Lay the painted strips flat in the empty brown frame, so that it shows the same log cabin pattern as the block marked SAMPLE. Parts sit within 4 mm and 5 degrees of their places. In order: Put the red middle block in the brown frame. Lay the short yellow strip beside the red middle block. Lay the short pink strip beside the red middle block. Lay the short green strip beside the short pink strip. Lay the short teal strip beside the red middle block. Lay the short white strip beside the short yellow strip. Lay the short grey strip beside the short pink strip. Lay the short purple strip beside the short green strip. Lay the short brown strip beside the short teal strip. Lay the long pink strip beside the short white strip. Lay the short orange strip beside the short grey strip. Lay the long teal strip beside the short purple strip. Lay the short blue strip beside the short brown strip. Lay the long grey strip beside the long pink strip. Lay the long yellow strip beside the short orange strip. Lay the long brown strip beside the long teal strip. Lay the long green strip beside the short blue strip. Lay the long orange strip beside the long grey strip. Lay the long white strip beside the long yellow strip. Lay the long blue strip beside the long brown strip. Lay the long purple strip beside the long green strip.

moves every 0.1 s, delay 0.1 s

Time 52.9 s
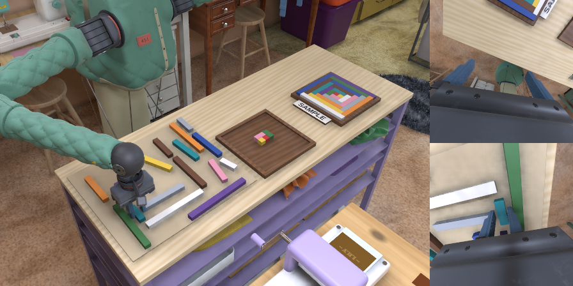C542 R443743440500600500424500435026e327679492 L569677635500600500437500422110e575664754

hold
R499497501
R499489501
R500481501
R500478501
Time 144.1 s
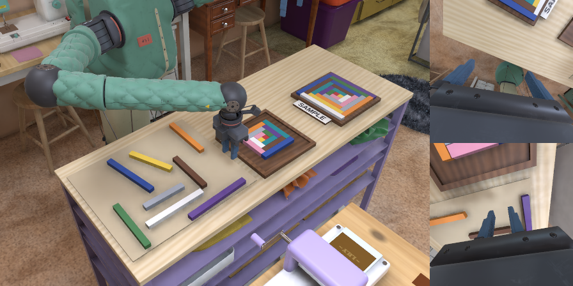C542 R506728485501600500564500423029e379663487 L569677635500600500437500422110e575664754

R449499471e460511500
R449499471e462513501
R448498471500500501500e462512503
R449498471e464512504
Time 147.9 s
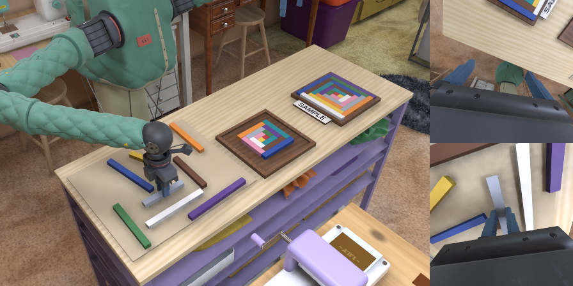C542 R460738457500600500563500422019e337678489 L569677635500600500437500422110e575664754

R500486501
R500494501
Re506495499
hold
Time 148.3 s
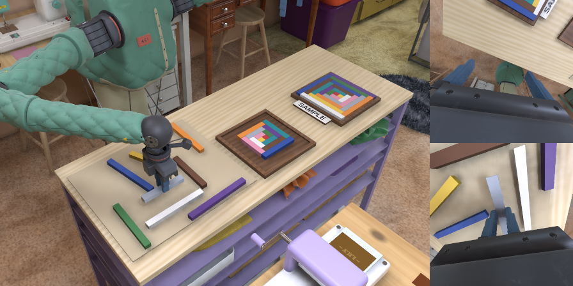C542 R460734457500600500563500422019e337677489 L569677635500600500437500422110e575664754

hold
R507496507500502500500
R517493514500506500500
R529490523500514500500
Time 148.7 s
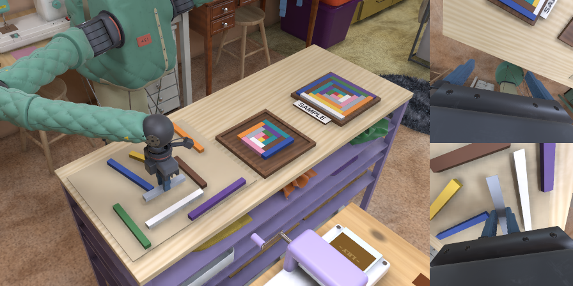C542 R462733459500600501561500421019e338676489 L569677635500600500437500422110e575664754

R537489530499522500500e536484494
R540490532500527500500
R538492531500528500500
R536495530500529500500
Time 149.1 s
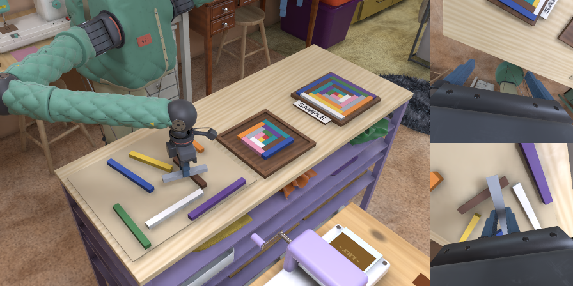C542 R477730471500600500531500405019e349670487 L569677635500600500437500422110e575664754

R534497528500529500500e540488497
R534498527500530500500e540485499
R534498527500530500500e540487500
R534498528500529499500e540491500
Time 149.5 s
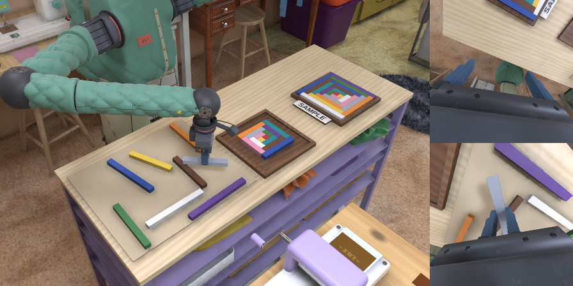C542 R492729483500600500487500401019e364664487 L569677635500600500437500422110e575664754

R535498528500529499500e542491501
R536498529500530500500e545489503
R537499531500529500500e547489505
R537499531500526500500e545491506
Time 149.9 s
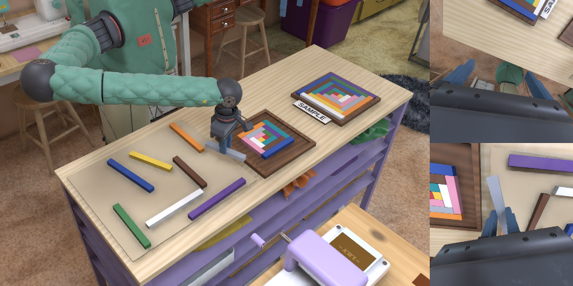C542 R508729495500600500446500416019e380659488 L569677635500600500437500422110e575664754

R534499527500521499500e543493507
R528503522500514499500e537497506
R521508517500508499500e531502504
R513515511
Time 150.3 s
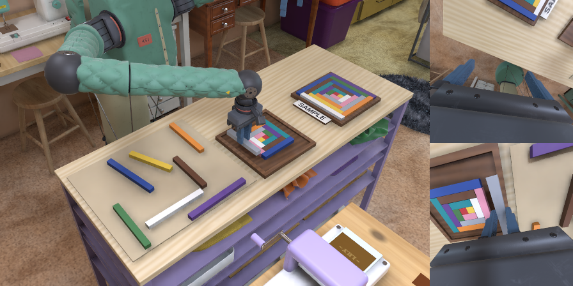C542 R522731507500600500425500434019e396654491 L569678635500600500437500422110e575664754

R506518506
R503517504
R502513503
R501507502
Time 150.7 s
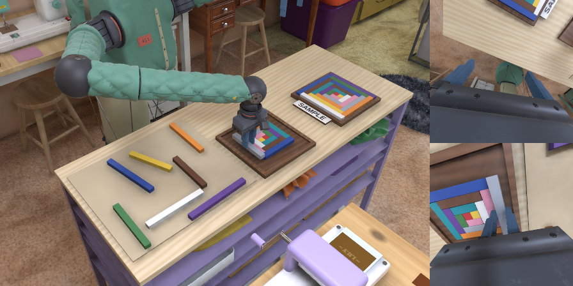C542 R526738509500600500424500435019e402657491 L569678635500600500437500422110e575664754

R500504501
hold
R499500500500500500510
hold
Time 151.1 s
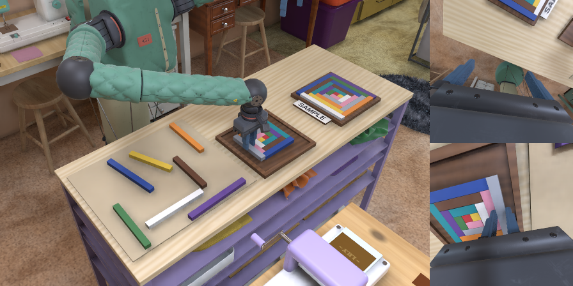C542 R526740510500600500424500435019e403658491 L569678635500600500437500422110e575664754

hold
hold
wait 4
R498499499
R498500498
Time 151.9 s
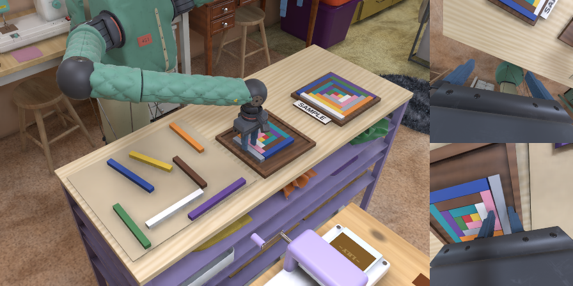C542 R526740510500600500424500435029e403658491 L569678635500600500437500422110e575664754

R498499499
hold
hold
R497489500e505497502
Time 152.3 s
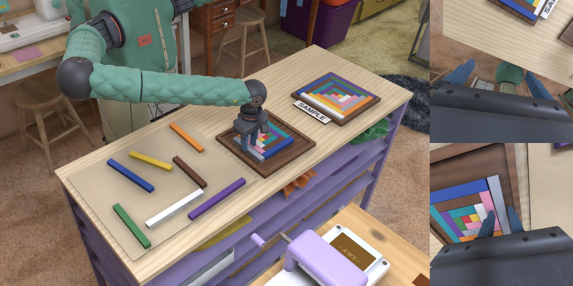C542 R526741509500600500424500435029e403659491 L569678635500600500437500422110e575664754

R493478499e499493502
R479470497500497500500e484494499
R463468494500494500500e468494497
R448479491501492500500e454502494
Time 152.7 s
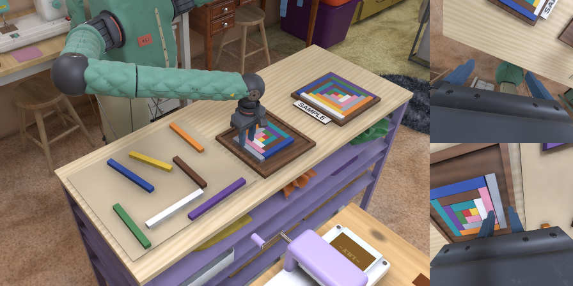C542 R522733509500600500425500434029e397655491 L569678635500600500437500422110e575664754

R438492489501491500500e445509493
R434499488500490500500e441513495
R435499489500489500500e442516498
R435499490500489501500e441519500
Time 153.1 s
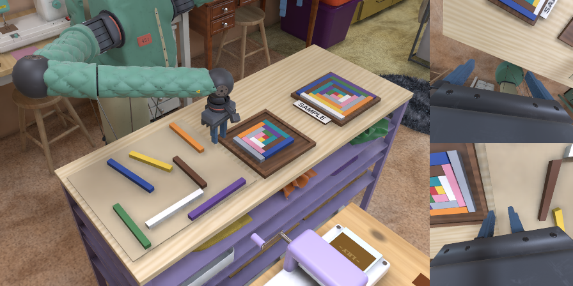C542 R497728504501600500435500424029e372657488 L569677635500600500437500422110e575664754

R434500490500489501500e440521503
R435500490500490501500e441524506
R435500489500491501500e441528509
R440500490500492501500e446525512
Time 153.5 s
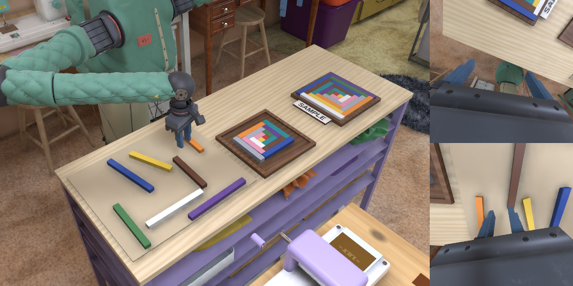C542 R473728499501600500446500416029e342667490 L569677635500600500437500422110e575664754

R447501492500494501500
R462504494500497501500
R476507497
R490504499
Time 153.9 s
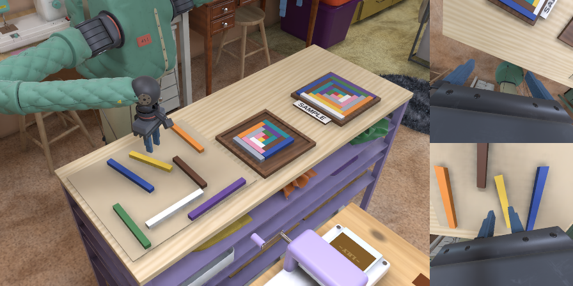C542 R447729494501600500456500410029e320678495 L569677635500600500437500422110e575664754

hold
hold
hold
hold
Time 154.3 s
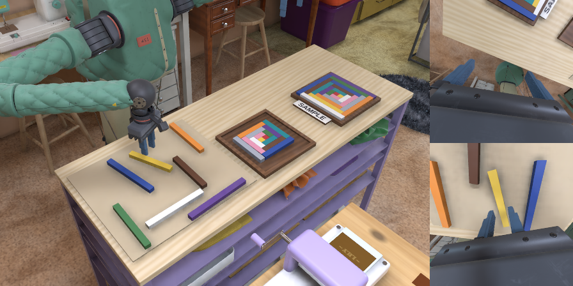C542 R445731494500600500456500410029e318680496 L569677635500600500437500422110e575664754

hold
R500498502
R501498503
hold
hold
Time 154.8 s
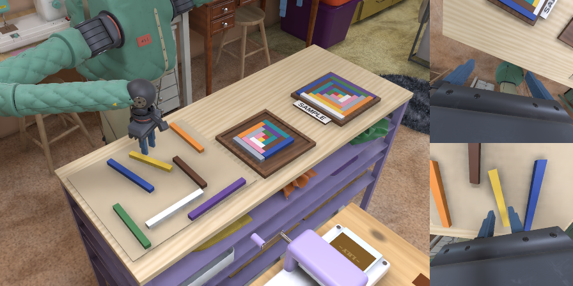C542 R445730494500600500456500410029e318680496 L569677635500600500437500422110e575664754

hold
R499509501
R500520501
R500523501
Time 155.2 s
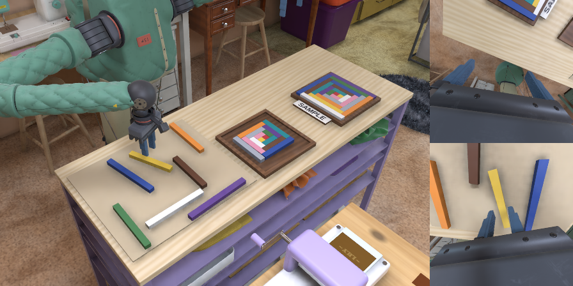C542 R445732494500600500456500410029e318680496 L569677635500600500437500422110e575664754

R500518501
R499513502
R499508502
R500504501
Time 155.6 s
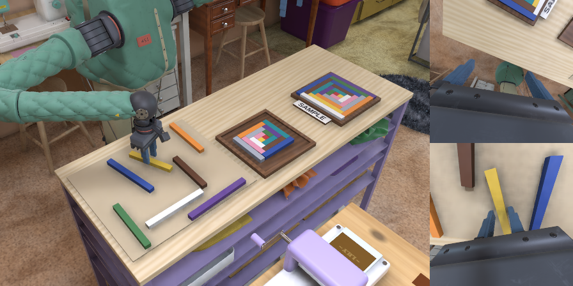C542 R445741494500600500456500410029e318682495 L569677635500600500437500422110e575664754

R500501501
R500499501
R500498501500499500488
hold
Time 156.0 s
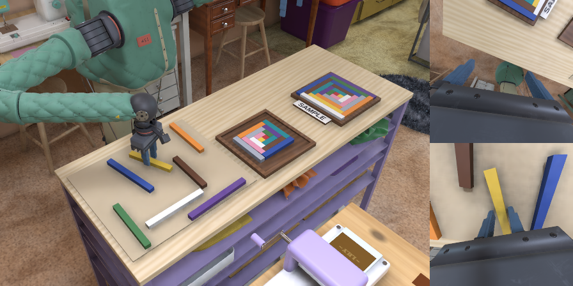C542 R445743494500600500456500410029e318683495 L569677635500600500437500422110e575664754

hold
hold
R499497501
R499490501e504492499
R500482501
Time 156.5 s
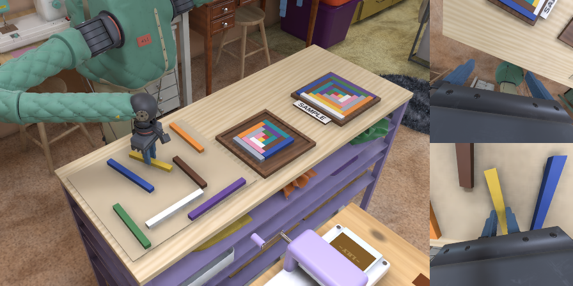C542 R445742494500600500456500410019e318683495 L569677635500600500437500422110e575664754

R500477501
R500479502
R500486501
hold
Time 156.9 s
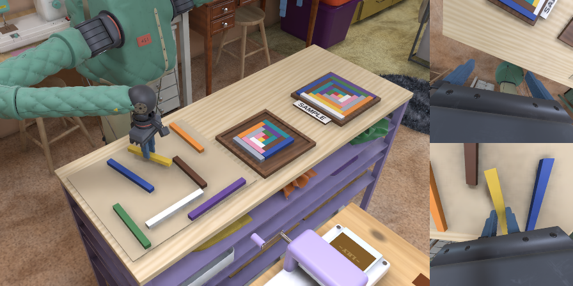C542 R445735494500600500456500410019e318680496 L569677635500600500437500422110e575664754

hold
hold
R508496506500499500500
R519493512500496500500
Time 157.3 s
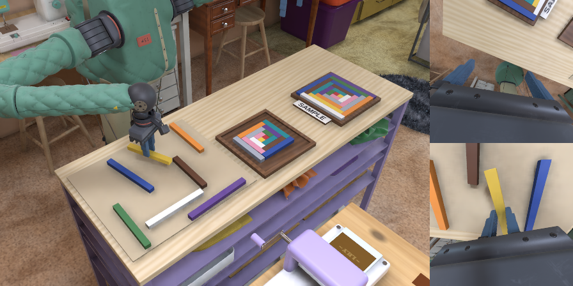C542 R445734494500600500456500410019e318680496 L569677635500600500437500422110e575664754

R534490519500490500500
R547488525500483500500e552470485
R555490529500477500500e562469485
R557493530500474499500e566472488
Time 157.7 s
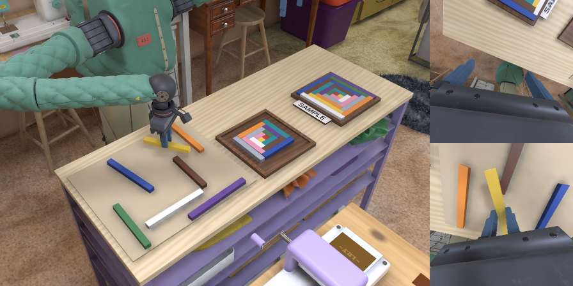C542 R462730503500600500474500403019e333672491 L569677635500600500437500422110e575664754

R556496531500472499500e567477491
R555497530500470499500e567483493
R556498530500470499500e569486496
R557499530500470500500e571487499
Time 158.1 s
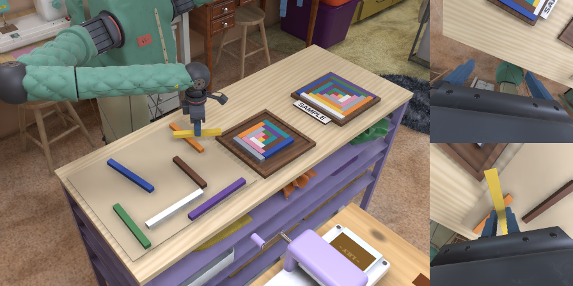C542 R486729516500600500517500401019e360661488 L569677635500600500437500422110e575664754

R557498530500472499500e570492502
R554498528500475499500e566497504
R548498525500480499500e559498506
R542500522500484499500e552500507
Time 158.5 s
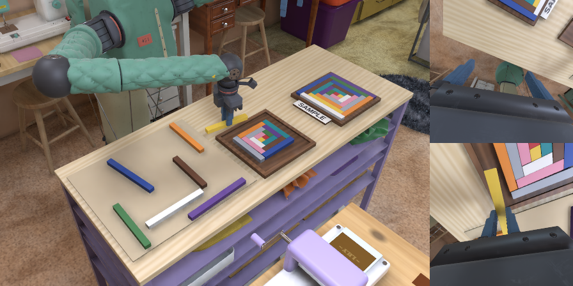C542 R510729529499600500554500416019e388656489 L569678635500600500437500422110e575664754

R533503518500490499500e543503507
R524509513500495499500e536506506
R515515508
R508519504
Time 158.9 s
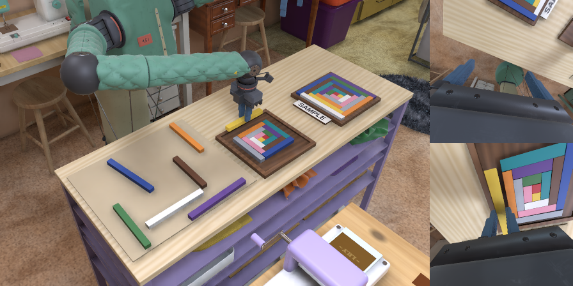C542 R524732537500600500565500424019e406656492 L569678635500600500437500422110e575664754

R503517500
R502512498
R501508498
R500505498
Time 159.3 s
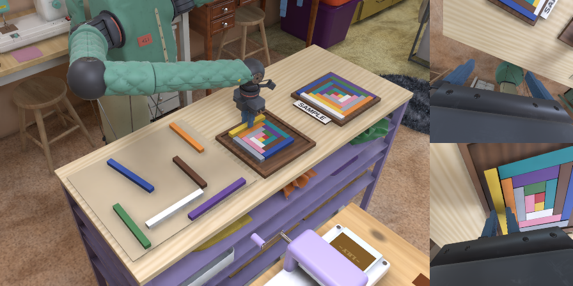C542 R526739537500600500565500424019e409659492 L569677635500600500437500422110e575664754

hold
R499499499500500500510
hold
R499499500
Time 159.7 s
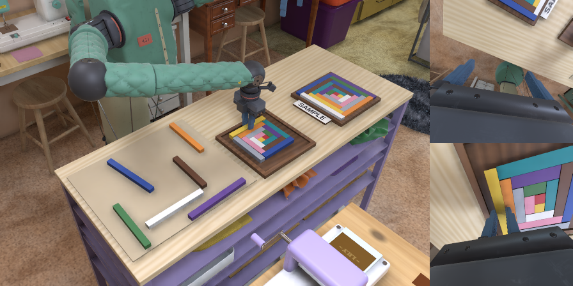C542 R526741536500600500565500424019e410661492 L569678635500600500437500422110e575664754

hold
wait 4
R498499499
hold
hold
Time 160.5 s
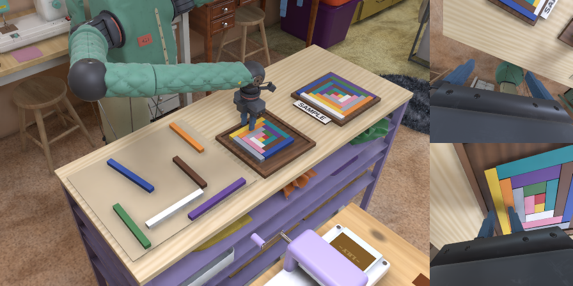C542 R526741536500600500565500424029e410661492 L569678635500600500437500422110e575664754

hold
R498490499500501500500
R496480497500503500500e499493502
R489471490500511500500e490488501
R481469482500519500500e480488499
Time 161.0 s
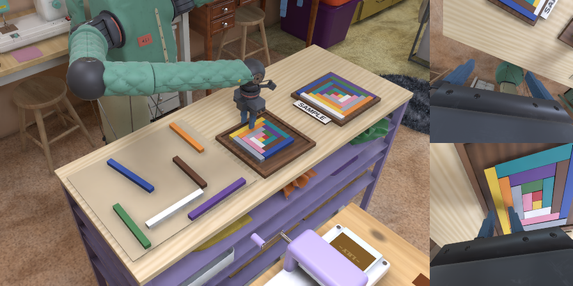C542 R526738536500600500564500423029e408659492 L569678635500600500437500422110e575664754

R474477474500524500500e473495496
R470489471500526500500e470500495
R471497470500527500500e472503495
R472498471500528500500e473503496
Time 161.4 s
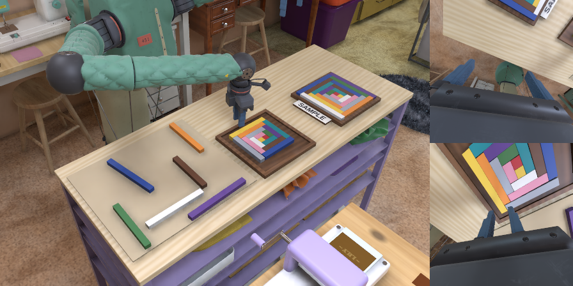C542 R516728526500600500534500406029e395655491 L569677635500600500437500422110e575664754

R473499473500527500500e475503497
R472499473500527500500e475504497
R473498473500527500500e478504498
R473499473500527500500e477505498
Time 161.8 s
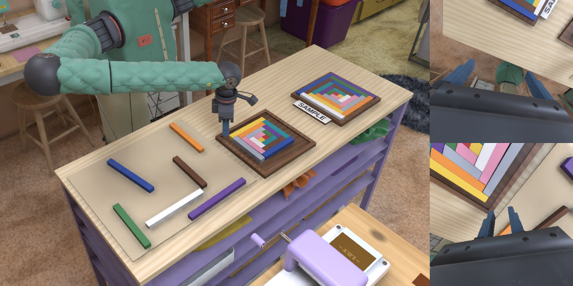C542 R506728515500600500499500400029e381655489 L569678635500600500437500422110e575664754

R473499473500526500500e478506499
R472498472500527501500e477506499
R470499470500527501500e476508499
R469499468500527500500e474508500
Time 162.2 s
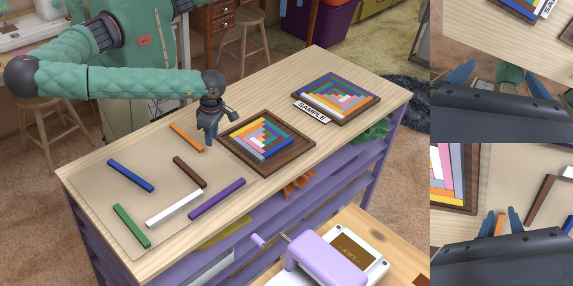C542 R495728502500600500459500409029e368657489 L569678635500600500437500422110e575664754

R468500468500524500500e474508501
R469501470500520500500e477509501
R478504478499511500500
R487505487499504500500
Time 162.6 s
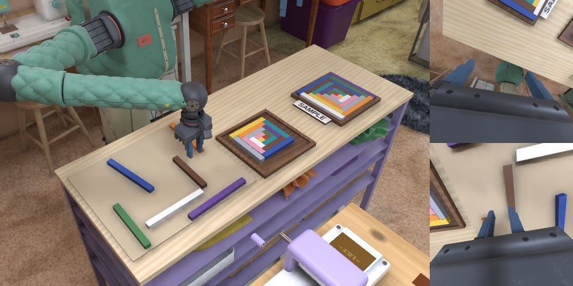C542 R480729486500600501426501433029e354661489 L569677635500600500437500422110e575664754

R494504494
R498500499
hold
hold
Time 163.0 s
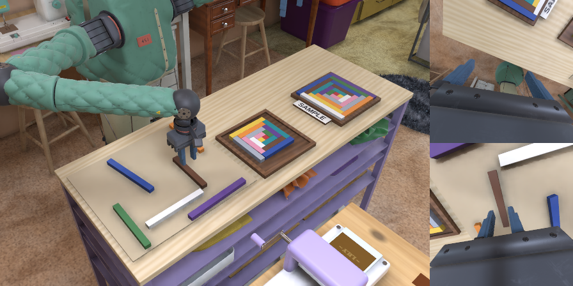C542 R477731482500600500423500436029e351663489 L569677635500600500437500422110e575664754

hold
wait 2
R501498502
hold
hold
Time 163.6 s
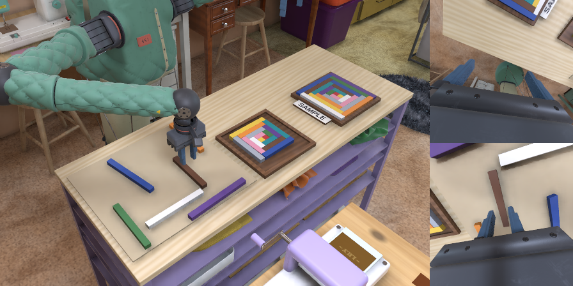C542 R477730483500600500423500436029e351663489 L569677635500600500437500422110e575664754

hold
R499510501
R499520501
R499522501
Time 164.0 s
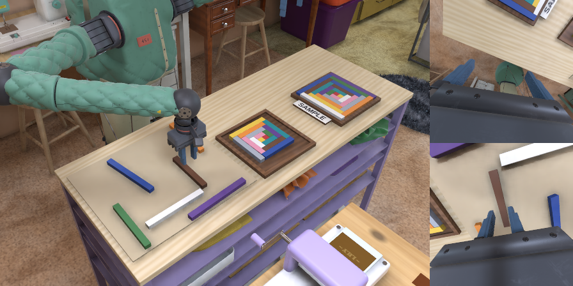C542 R477731483500600500423500436029e351663489 L569677635500600500437500422110e575664754

R499519501e509504497
R500513501
R500508501
R499505501
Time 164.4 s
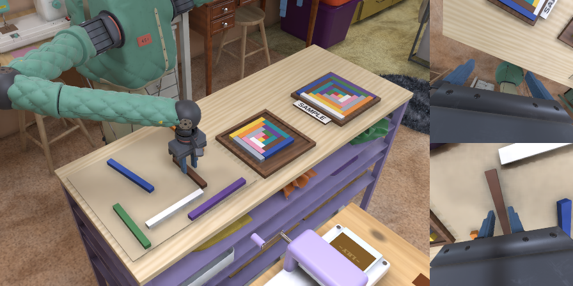C542 R477741483500600500423500436029e352665488 L569677635500600500437500422110e575664754

R499502501
hold
R500498501500500500488
hold
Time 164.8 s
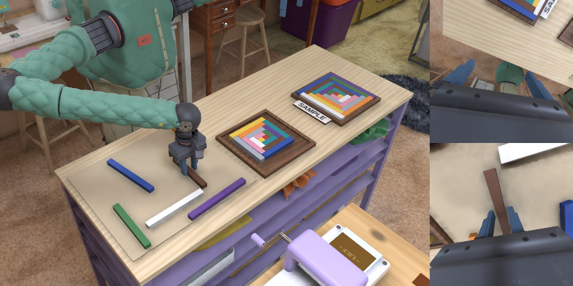C542 R477743483500600500423500436029e352666488 L569677635500600500437500422110e575664754

hold
hold
R499497501
R499490501
R499482501
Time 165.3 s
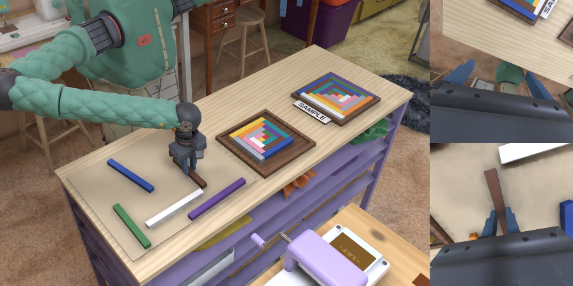C542 R477742483500600500423500436019e352666488 L569677635500600500437500422110e575664754

R499477501
R499479501
R500486501e507492501
Re508495500
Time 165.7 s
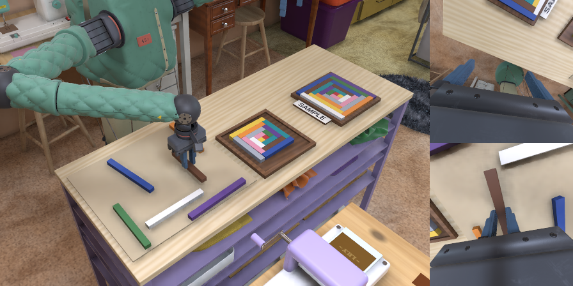C542 R477735483500600500423500436019e351665488 L569677635500600500437500422110e575664754

hold
hold
hold
hold
R506496506
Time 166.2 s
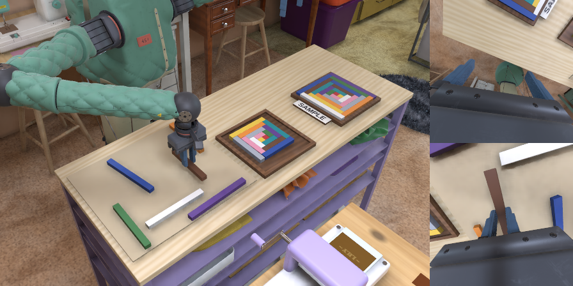C542 R477734483500600500423500436019e351663489 L569677635500600500437500422110e575664754

R515494512
R528491520
R539489527e546483499
R545490532e554483500
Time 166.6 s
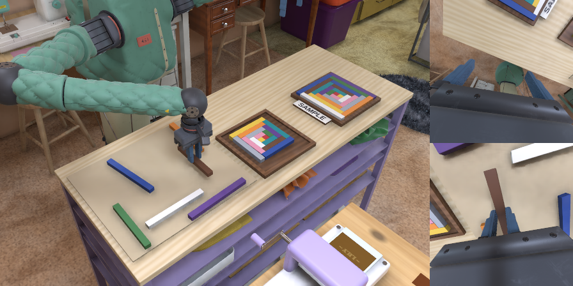C542 R482732486500600500423500436019e358661488 L569677635500600500437500422110e575664754

R549491534e556486501
R549495535e559488503
R549497535e560489506
R549499535e560492508
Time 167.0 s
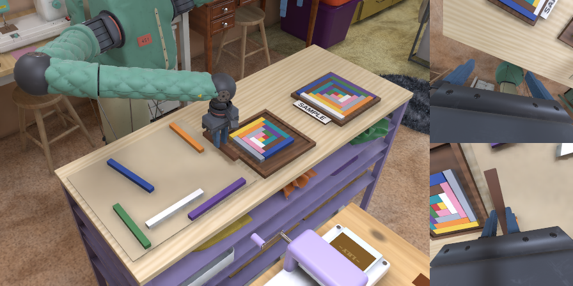C542 R505729502500600500423500436019e380653490 L569677635500600500437500422110e575664754

R549498535e561495510
R548498534500499499500e559498511
R549499534e560500514
R547499532e557501516
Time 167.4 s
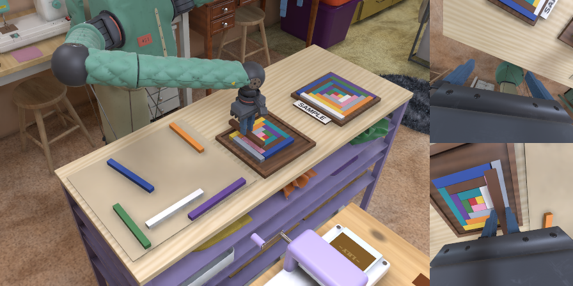C542 R526729518500600500424500435019e404649494 L569677635500600500437500422110e575664754

R544498531e554502517
R539498529e550504517
R531500523e541505515
R525504518
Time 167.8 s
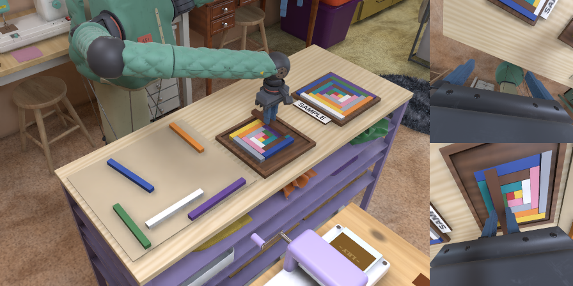C542 R546729532500600500424500435019e425648502 L569678635500600500437500422110e575664754

R519509513
R511515508
R506518504500500500500
R501516501
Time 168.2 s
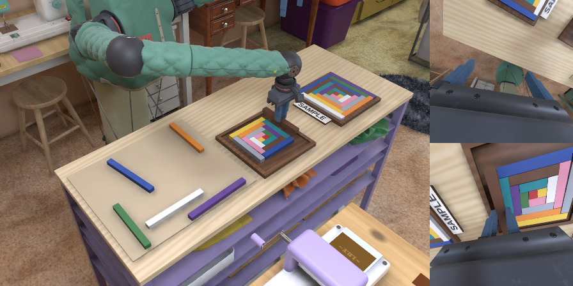C542 R555734538500600500424500435019e435651506 L569678635500600500437500422110e575664754

R497511499
R495507498e503507499
R496504498e505505501
R498501499
